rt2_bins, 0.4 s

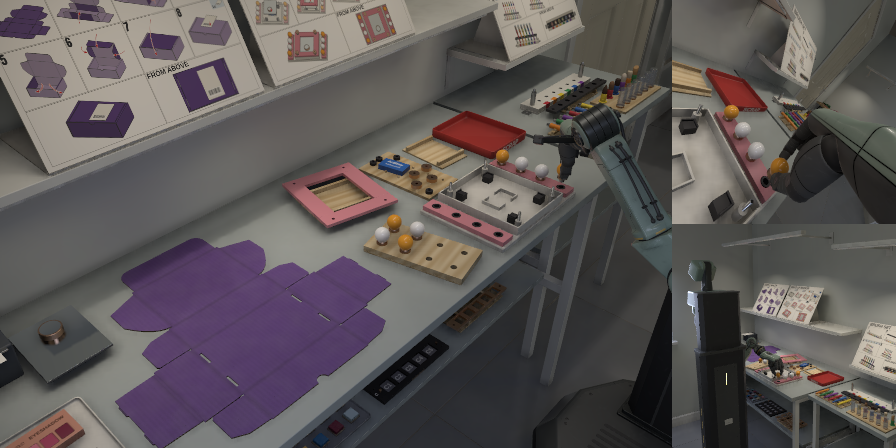R -58 -409 881, -23 -14 -96, -83 -49 27, 11, tips 20 35 148, 21 76 150, 8 54 76, -13 51 67. Base. Camera 1216 152 1623, -57 -59 -57, -71 71 -2

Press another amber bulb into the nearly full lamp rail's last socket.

0 127 128 127 128 127 128 255 128 128 128 128 128 128 128 128 128 128 128 128 128 128 128
